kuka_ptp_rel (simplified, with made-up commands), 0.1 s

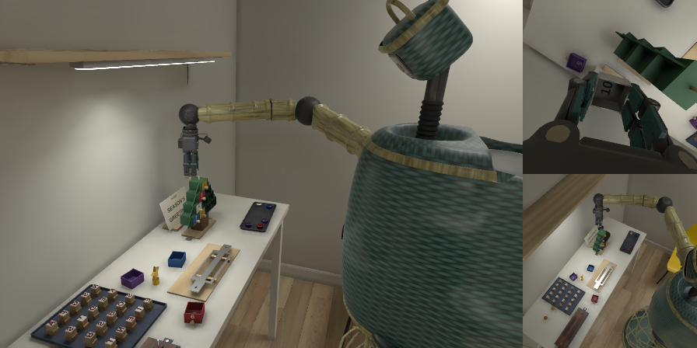R joints 105 43 73 76 -78 -86 6, 895 -335 228, 1 0 -100, -42 91 0, 49. Torso joints 662. Base. Camera 106 846 722, 35 -87 -34, -92 -38 3

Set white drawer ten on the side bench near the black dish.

PTP_REL {A1 -0.53, A2 2.23, A3 0.03, A4 1.89, A5 -0.87, A6 0.60, A7 -6.18}
GRIP(44.8)
